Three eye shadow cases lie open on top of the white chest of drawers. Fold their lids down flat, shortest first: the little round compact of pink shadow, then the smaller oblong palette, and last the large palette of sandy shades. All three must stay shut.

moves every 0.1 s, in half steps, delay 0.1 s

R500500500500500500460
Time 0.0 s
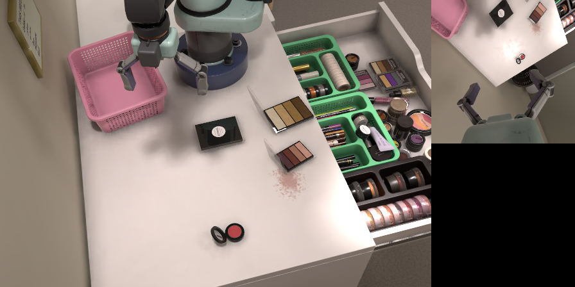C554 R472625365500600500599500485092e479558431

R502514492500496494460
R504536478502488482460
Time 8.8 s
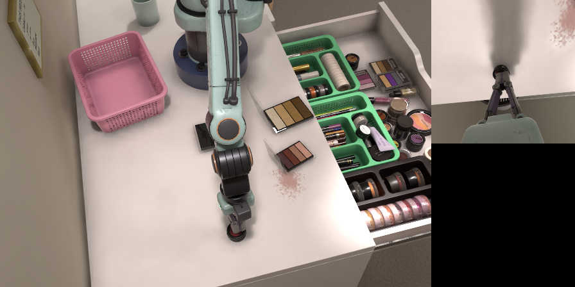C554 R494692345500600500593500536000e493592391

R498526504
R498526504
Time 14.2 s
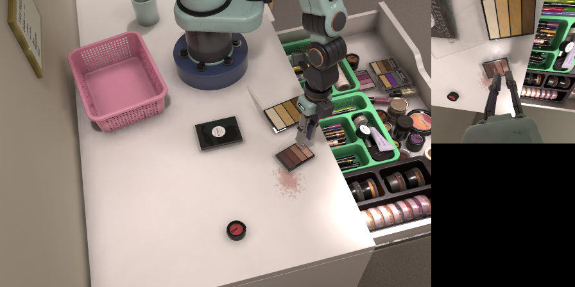C554 R528687388496600497585505553010e512576412

R504514504
R502494500
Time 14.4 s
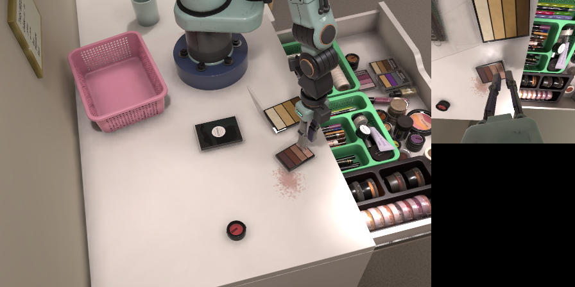C554 R529690389500600500585500553013e512577410

R496486496500500500487
R486494492
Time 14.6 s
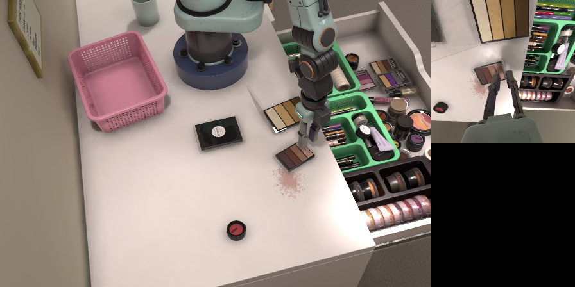C554 R529689389500600500585500553013e511576411

R484510490
R488526494
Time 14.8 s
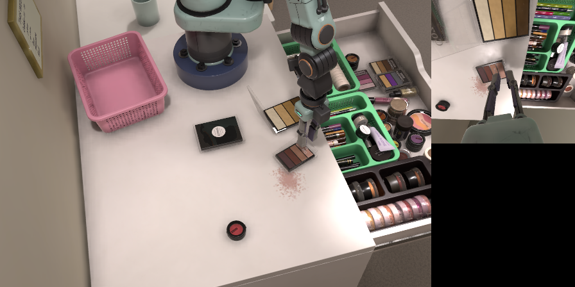C554 R527688388500600500585500553010e510577410

R496530498
R498528500
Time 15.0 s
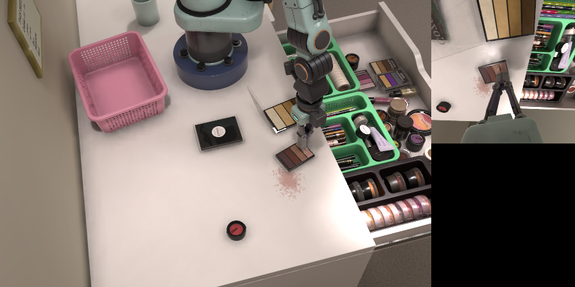C554 R526691388500600501585500553000e511579408

R500522500
R500522500
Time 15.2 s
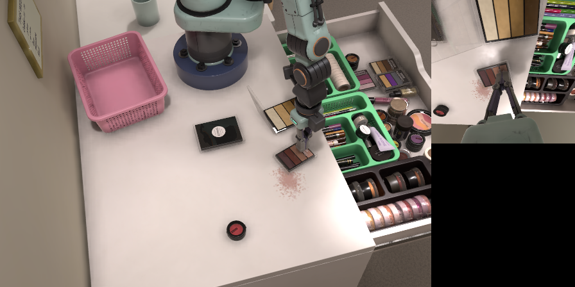C554 R526693388500600501585500553000e511579408

R500522500
hold
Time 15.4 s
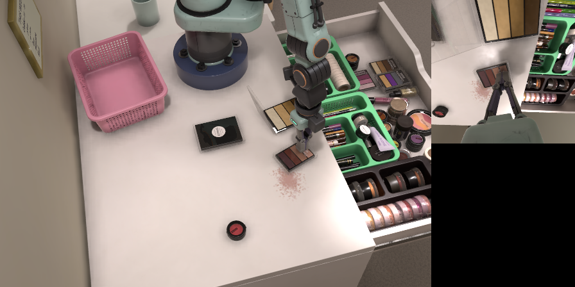C554 R526693388500600500585500553000e512580408

hold
R498494500
R496468502500502500510
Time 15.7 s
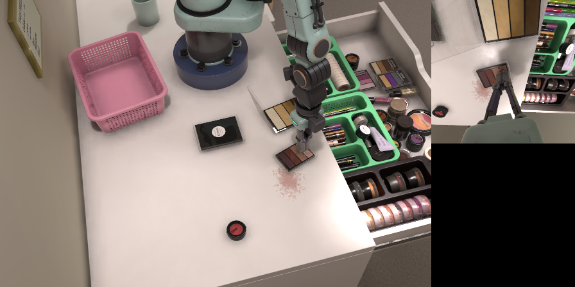C554 R526693388500600500585500553000e512580408

R488434504502504500506
R478410510504506500500
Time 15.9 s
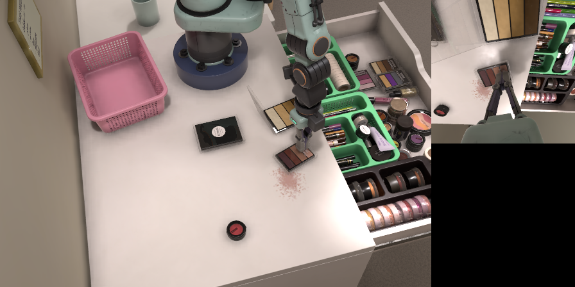C554 R526690388500600500585500552000e509576411

R464406514506506500500
R452412520506506500500
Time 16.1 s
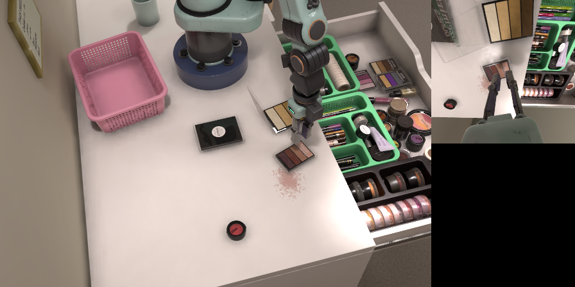C554 R524681389500600502586499551012e504569416

R438422523504506500500
R428434529504506500500
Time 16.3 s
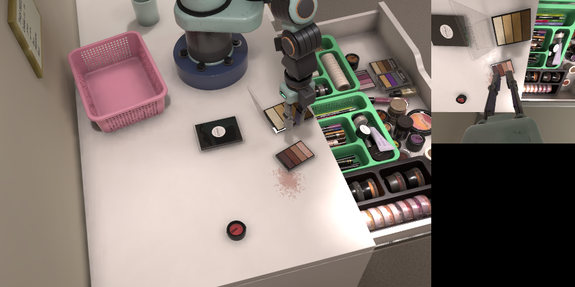C554 R519672391500600504587498549012e498564422

R418456533506508500500
R416476537506508500500
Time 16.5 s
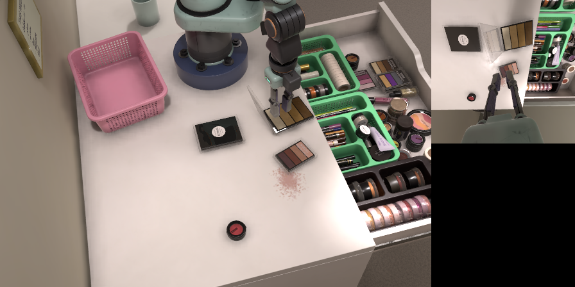C554 R511666394501600505588497547012e493560428

R428504533506508500500
R446524525504506500500
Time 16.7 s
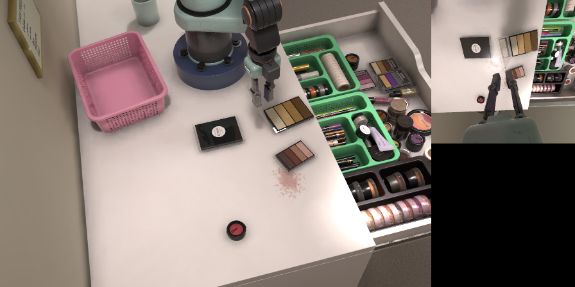C554 R503665397501600507590496544012e490559431

R470530516504504500500
R486522508
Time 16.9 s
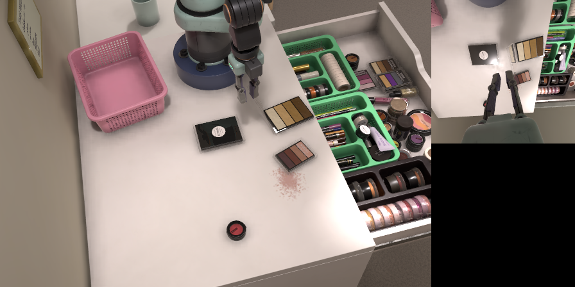C554 R499667399501600508590495543012e489559429

hold
R500504498
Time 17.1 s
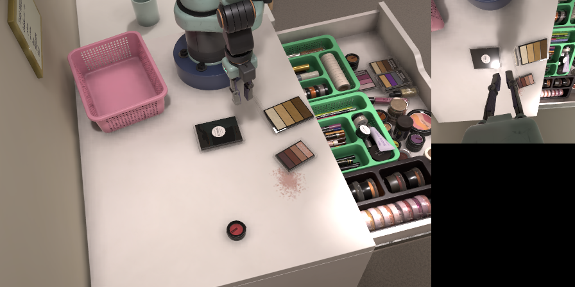C554 R498669400501600509591495542012e490560428

hold
hold
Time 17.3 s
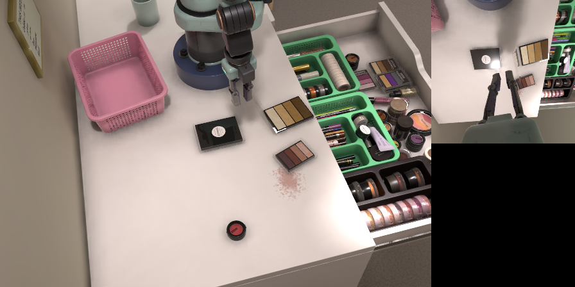C554 R498669400501600509591495542012e490560427

hold
R506518504500500500488
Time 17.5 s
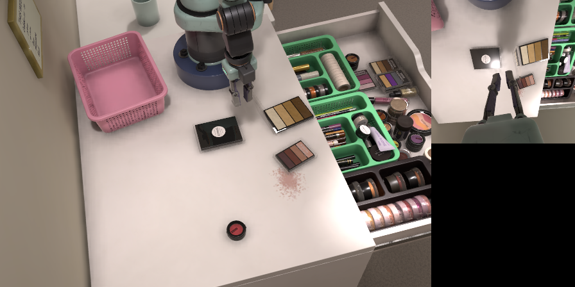C554 R498670400501600509591495542012e490560427

R516532510
R540524520
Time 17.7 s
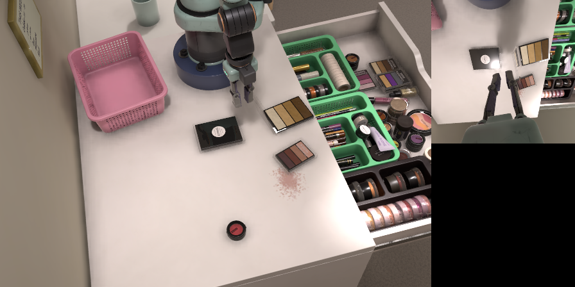C554 R499672400501600509591495542010e491561425

R562504529498500502500
R570496533
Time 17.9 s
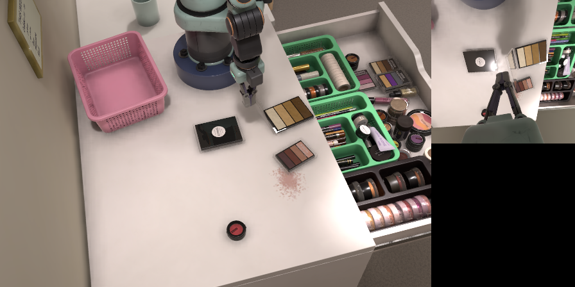C554 R504673403501600508591496542000e493562425

R566500533498500502500
R560510529
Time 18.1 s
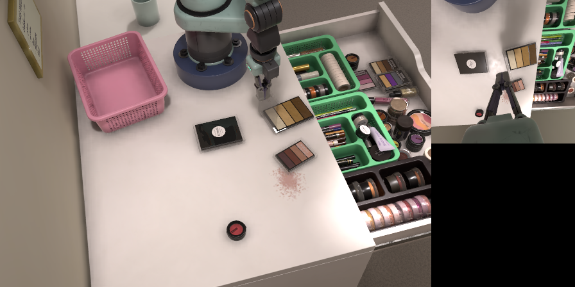C554 R511673406500600508591497542000e496561427

R558520527498500500500
R554530525496500500500
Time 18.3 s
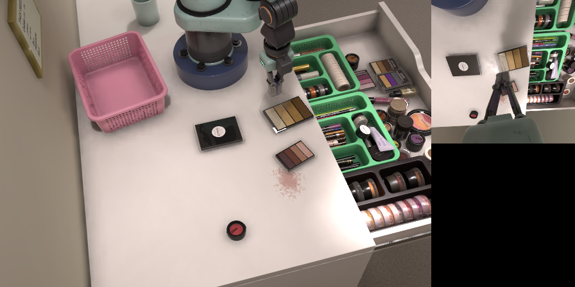C554 R516675409500600507591497542000e499563426

R550536524496500500500
R542544522494500500500
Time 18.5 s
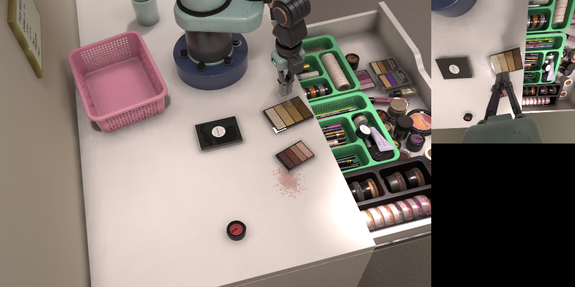C554 R521678411500600506591498542000e503565424

R538548518494500500500
R528552514492500500500
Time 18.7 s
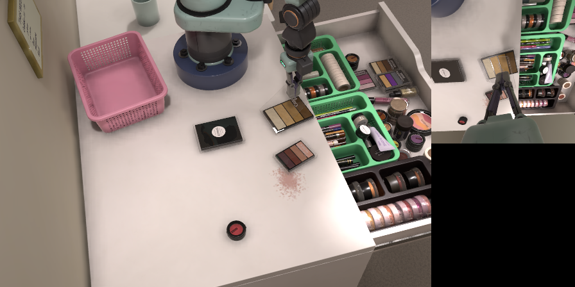C554 R525683413499600503591499542000e508568422

R522550512494500498500e552536483
R514544508
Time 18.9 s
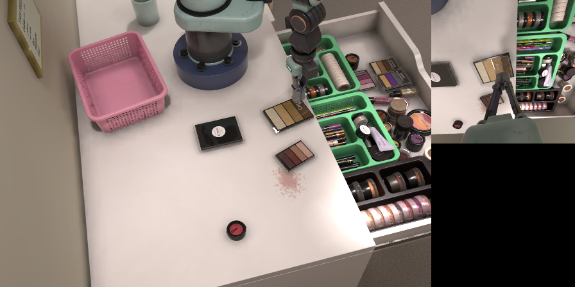C554 R527688414500600501591500542000e513572420

R508534504498500498500
R504526500
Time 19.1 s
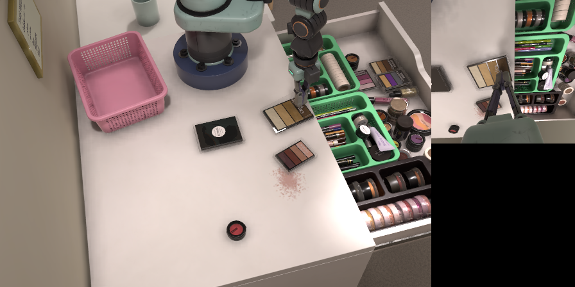C554 R528691415500600501591500542000e517574419

R500522500
R500520500
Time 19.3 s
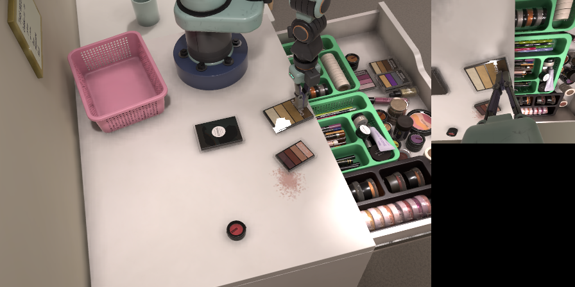C554 R528693415500600500591499542000e517575418

R500522500
hold
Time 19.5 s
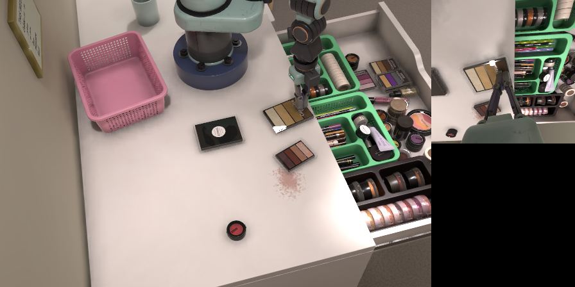C554 R528693415501600500591499542000e518576418

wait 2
R500492500
R500462500500500500534
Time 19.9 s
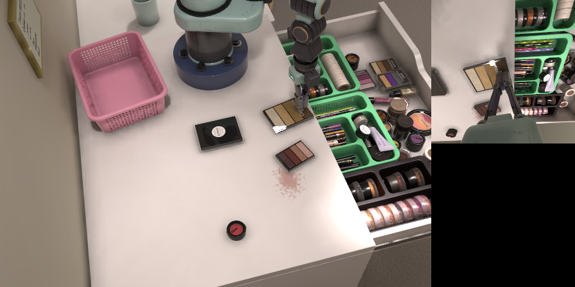C554 R528693415501600500591499542000e518576418

R500424500
R498402500500500500540
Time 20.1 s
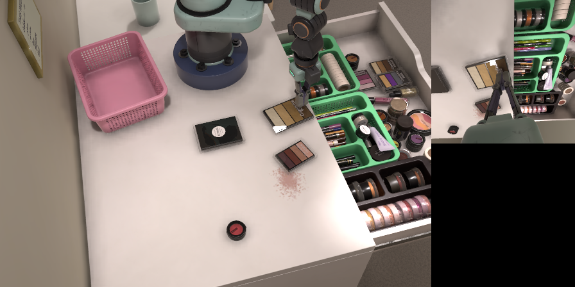C554 R529687415501600500591499542000e513570422

R498402500500500502540
R498416500500500502540
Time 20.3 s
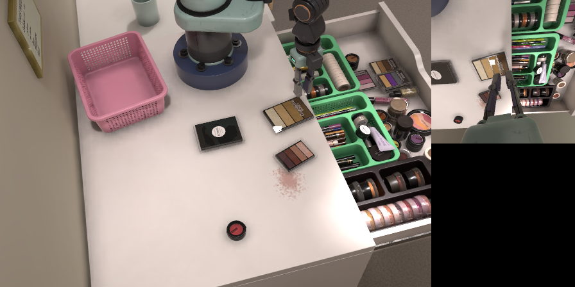C554 R528677415500600500591500542029e506564428

R500448500500500500540
R500478500500500500540
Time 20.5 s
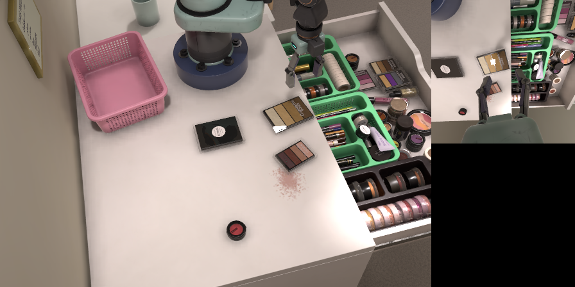C554 R528671414500600500591500542064e502561433

R500496502500500500529
hold
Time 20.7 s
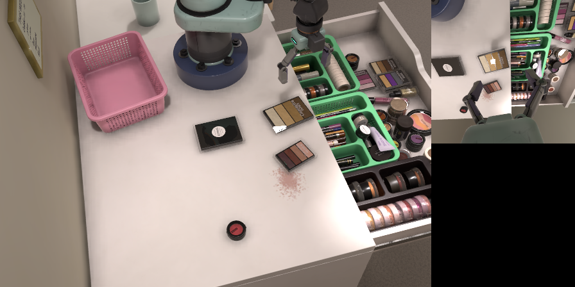C554 R528670415500600500591500542092e501561433

R500500500
hold
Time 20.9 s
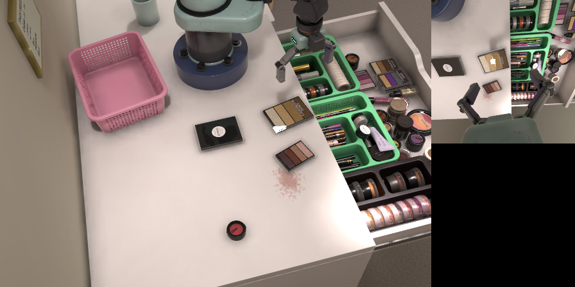C554 R528670415500600500591500542092e501561433

hold
hold
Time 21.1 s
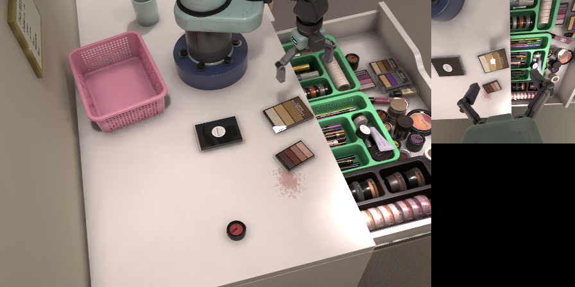C554 R528670415500600500591500542092e501561433

hold
hold
